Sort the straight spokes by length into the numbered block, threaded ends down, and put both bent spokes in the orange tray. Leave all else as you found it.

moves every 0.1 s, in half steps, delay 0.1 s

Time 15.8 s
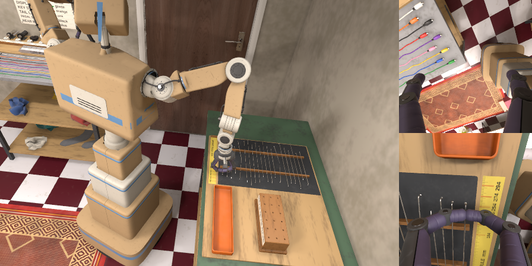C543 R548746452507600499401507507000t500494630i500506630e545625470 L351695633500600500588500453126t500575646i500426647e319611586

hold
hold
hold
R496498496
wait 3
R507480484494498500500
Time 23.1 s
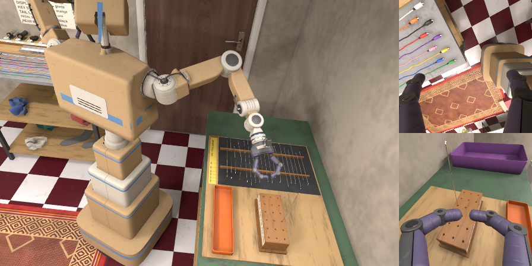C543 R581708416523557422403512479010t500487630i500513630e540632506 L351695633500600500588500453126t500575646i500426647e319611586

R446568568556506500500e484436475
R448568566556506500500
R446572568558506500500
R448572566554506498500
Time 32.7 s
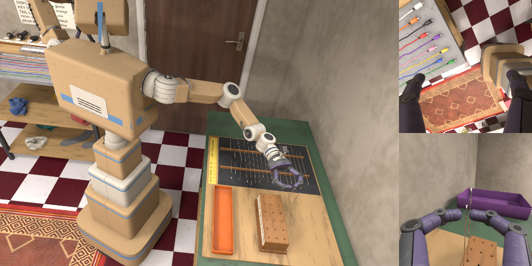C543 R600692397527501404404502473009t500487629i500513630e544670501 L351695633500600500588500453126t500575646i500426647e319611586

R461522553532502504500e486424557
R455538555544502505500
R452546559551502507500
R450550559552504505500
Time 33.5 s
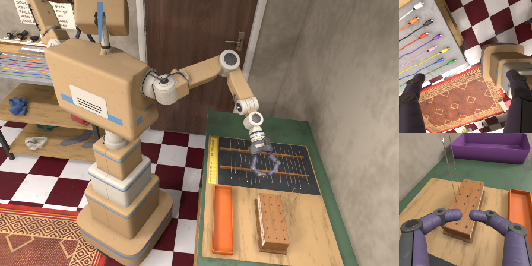C543 R583711420523558422403512480009t500487629i500513630e539634508 L351695633500600500588500453126t500575646i500426647e319611586

R451562555554506500500
R451566555556506498500
R453566553556506498500
R455566551554506498500
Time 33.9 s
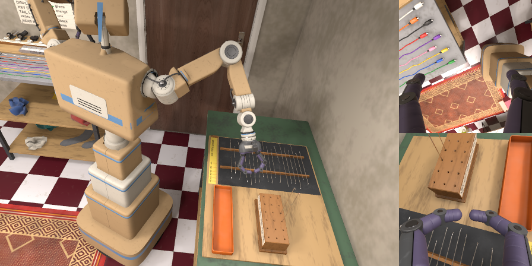C543 R572726435521585452402519491009t500487629i500513630e540623497 L351695633500600500588500453126t500575646i500426647e319611586

R451568551554506496500
R451568551554506496500
R453566549552504495500
R464552538540504495500
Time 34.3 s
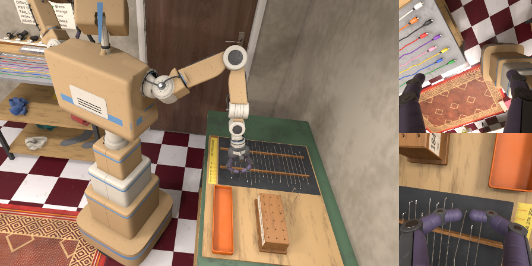C543 R563741447522596485403523503009t500487630i500513630e543623479 L351695633500600500588500453126t500575646i500426647e319611586

R472538526530504496500
R485518513516502497500
R492506503
hold
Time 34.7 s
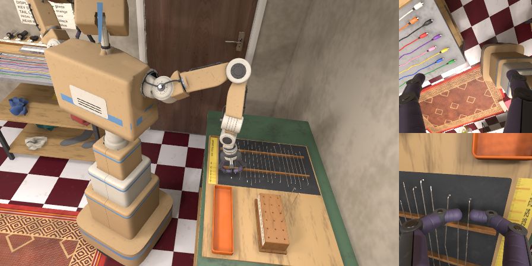C543 R560746451524597498403524508009t500487630i500513630e545626471 L351695633500600500588500453126t500575646i500426647e319611586

hold
hold
R498518496502498500500e506510500
R496534496e509524489
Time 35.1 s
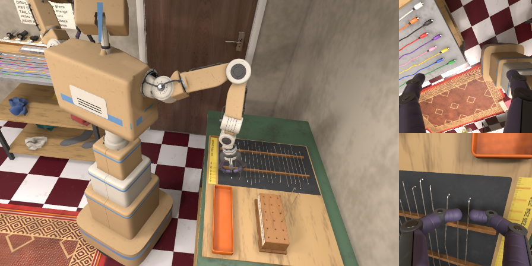C543 R559748451524597499403524507009t500487630i500513630e546627470 L351695633500600500588500453126t500575646i500426647e319611586

R498534494
R498522496
R498510498
hold
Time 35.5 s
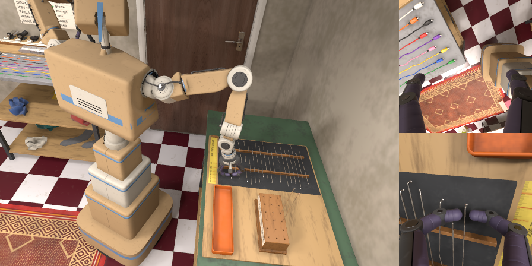C543 R559753451524597499403524507009t500487630i500513630e547632467 L351695633500600500588500453126t500575646i500426647e319611586

hold
Rt500505500i500495500
hold
hold
Rt500503500i500495500
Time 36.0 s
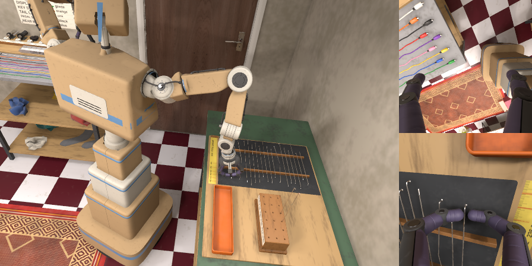C543 R559753451524597499403524507001t500491629i500509630e547632467 L351695633500600500588500453126t500575646i500426647e319611586

Rt500503500i500495500
Rt500499500i500498500
Rt500500499i500497498
R498496496t500503498i500494496
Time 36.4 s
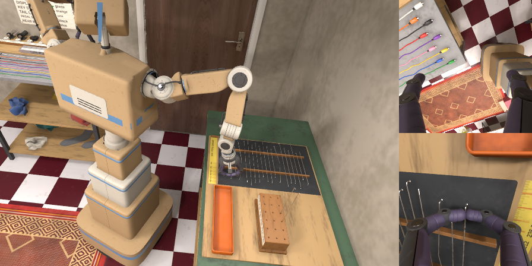C543 R559753451524597499403524507000t500492630i500506631e547632467 L351695633500600500588500453126t500575646i500426647e319611586

R498494496500500502500t500504498
R496486496501500510500t500505498i500494497
R494476496501500518500i500493496
R492472499501500522500i500492496
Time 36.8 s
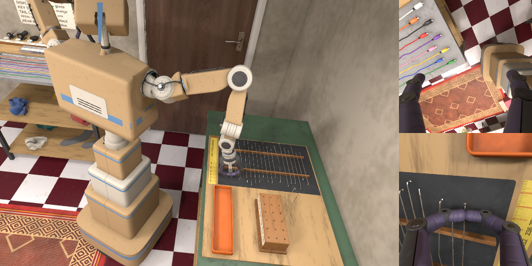C543 R559751451520598499402520507000t500493629i500505630e546629469 L351695633500600500588500453126t500575646i500426647e319611586

R492474499501500522500t500502499i500495497
R494482496501500516500
hold
hold
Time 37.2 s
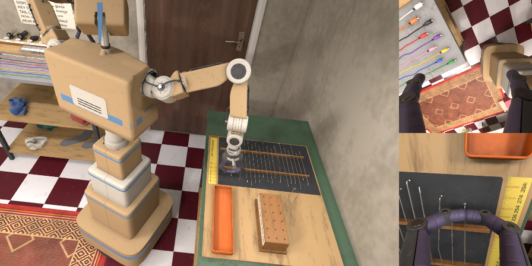C543 R558746451507600499401507507000t500493630i500505630e545626472 L351695633500600500588500453126t500575646i500426647e319611586

hold
R505480486492498501500
R512458473484494501500
R519432459474492504500
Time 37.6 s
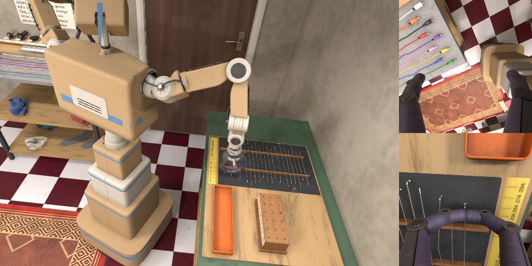C543 R559744449507600496400507506000t500493630i500505630e544623475 L351695633500600500588500453126t500575646i500426647e319611586

R523418448468490506500
R526408444462490506500e469464578
R526410444462490504500
R527410446460492503500
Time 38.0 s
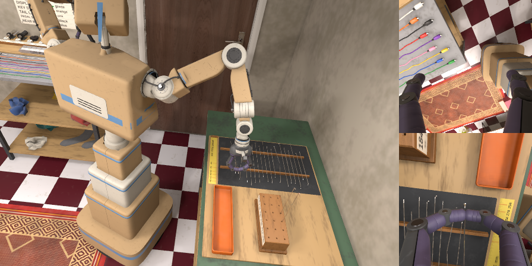C543 R564725437504595470400504497000t500493630i500505630e538616487 L351695633500600500588500453126t500575646i500426647e319611586

R526412444460492501500
R526414444460490499500
R526414442458490497500
R528416440458490495500
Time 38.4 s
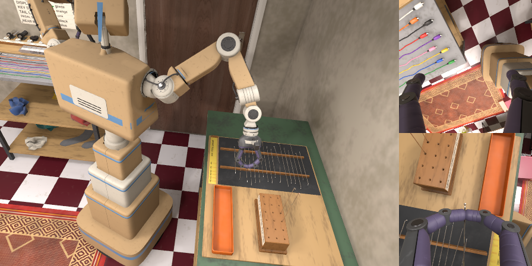C543 R569709427507585448401502490000t500493630i500505630e535616499 L351695633500600500588500453126t500575646i500426647e319611586

R528418440455490493500e490526555
R528422438455488493500
R530426436453488493500
R532432434451490491500
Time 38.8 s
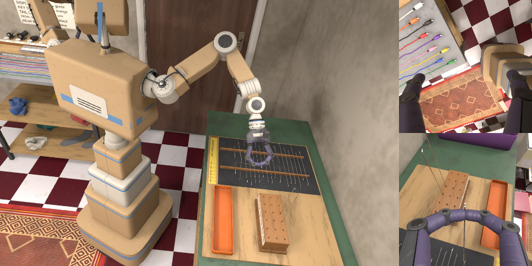C543 R576691414515565425402502482000t500493630i500505630e535622506 L351695633500600500588500453126t500575646i500426647e319611586

R532438432451490489500
R536446430449490487500
R537456425447492485500
R539468425447492485500
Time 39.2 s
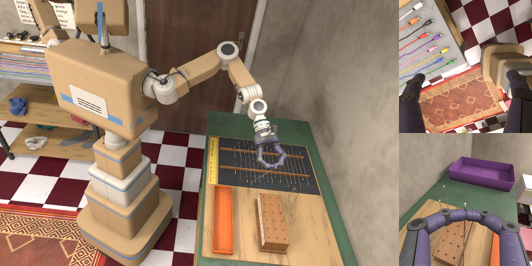C543 R585677398525528408403502474000t500493630i500505630e541639507 L351695633500600500588500453126t500575646i500426647e319611586

R541480425451490485500e530614472
R536492438465492488500
R527500454479494491500
R512502473
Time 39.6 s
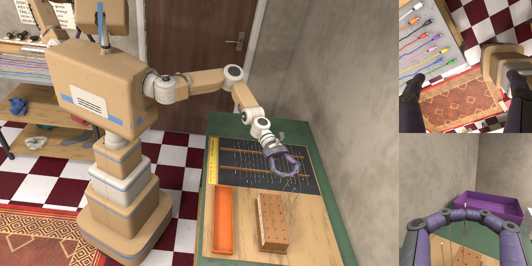C543 R592673387531503405405502469000t500493630i500505630e547656498 L351695633500600500588500453126t500575646i500426647e319611586

R501500490496498498500
hold
hold
R492504499
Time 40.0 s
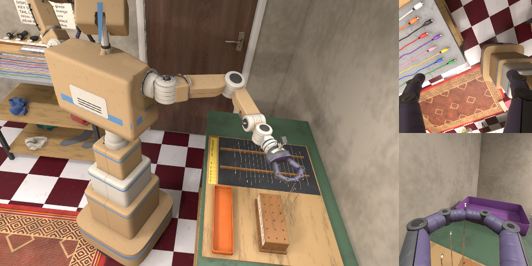C543 R593673385532500405405502468000t500493630i500505630e547658497 L351695633500600500588500453126t500575646i500426647e319611586

R490508497
R490512497
R494516498
R496520498
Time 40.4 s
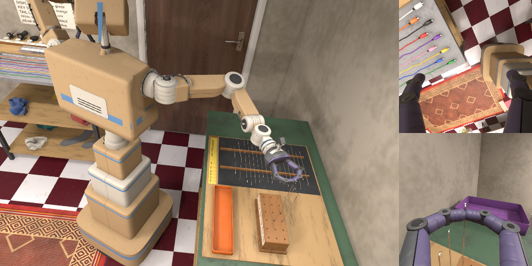C543 R592676385532500405405502468000t500493630i500505630e547659497 L351695633500600500588500453126t500575646i500426647e319611586

R498528498
R498540496
R498548498
R498546498
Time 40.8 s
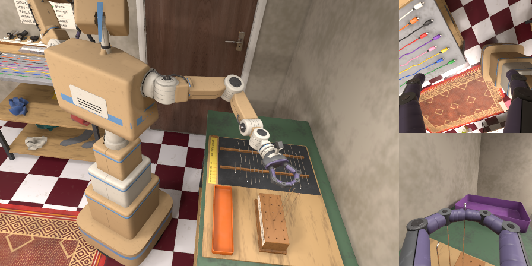C543 R592682385532500405405502468000t500493630i500505630e547665497 L351695633500600500588500453126t500575646i500426647e319611586

R498538498
R498522498
hold
hold
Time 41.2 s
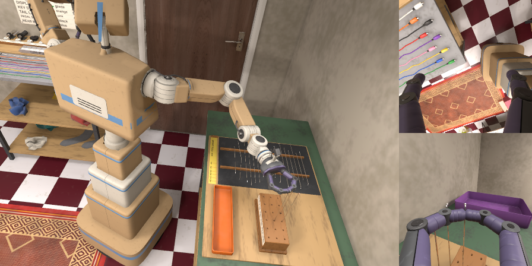C543 R592689385532500405405502468000t500493630i500505630e546668496 L351695633500600500588500453126t500575646i500426647e319611586

R498500498
Ri500496498
Rt500501499i500499499
Rt500499500i500501500
Rt500496500i500503500
Rt500494500i500506500
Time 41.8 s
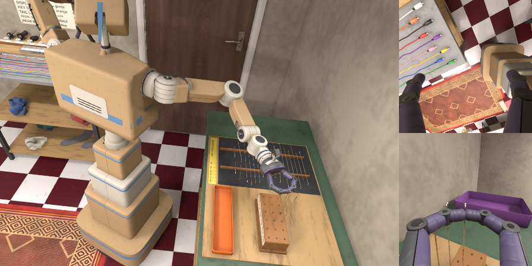C543 R592689385532500405405502468000t500493629i500505630e546668496 L351695633500600500588500453126t500575646i500426647e319611586

Ri500508500
Rt500497500i500506500
hold
R496498500
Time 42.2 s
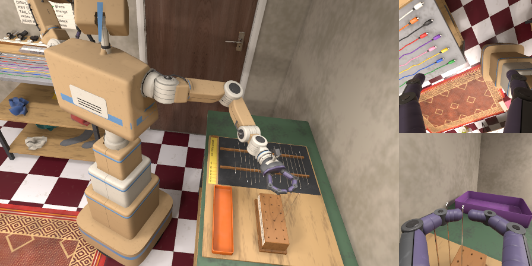C543 R592689385532500405405502468008t500487629i500512630e546668496 L351695633500600500588500453126t500575646i500426647e319611586

R491490517
R484484537502500502500
R486494555511492513500e480452565
R488510565522482525500e476436568
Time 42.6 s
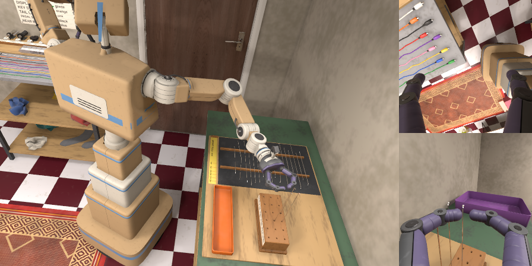C543 R591687390533502405405501467009t500487629i500513630e545664503 L351695633500600500588500453126t500575646i500426647e319611586

R489524571526474534500e472426566 Le523500517
R487530575525470540500e468426558 Le523500517
R487532577521468543500
R487532577519466545500
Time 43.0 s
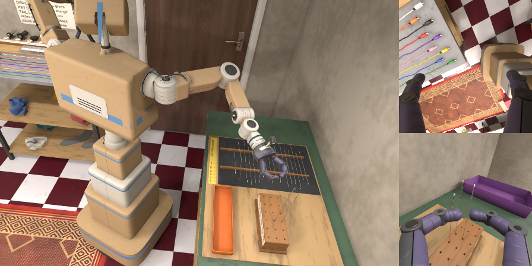C543 R589694408547530417417482446009t500487629i500513630e540649512 L351695633500600500588500453126t500575646i500426647e319611586

R485532573515466545500
R485536573511464543500
R485538573507462544500
R485538573505460544500
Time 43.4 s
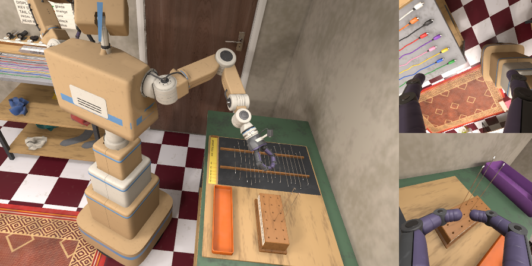C543 R586700422553549431438467429009t500487629i500513630e535638517 L351695633500600500588500453126t500575646i500426647e319611586

R485540571503458542500e473460516
R483542571502456538500
R483542571500454538500
R480542569498454536500
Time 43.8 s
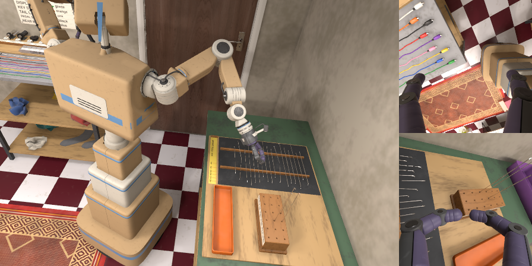C543 R583710440555567450479454414009t500487629i500513630e531631517 L350695633500600500588500453126t500575646i500426647e319611586

R480544569496452534500
R480544567496450532500
R480546567496448532500e487494511
R478546568496446530500e489496511
